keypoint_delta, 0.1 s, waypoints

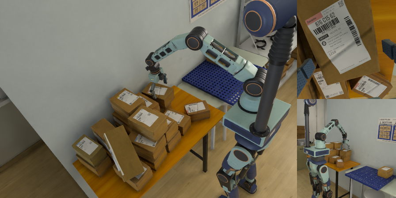R -94 1082 1210, 5 100 7, 55 -9 83, 138. Base. Camera 2027, -11 68 72, 99 16 0

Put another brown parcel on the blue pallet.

R503509503499500501499500501 B501500500
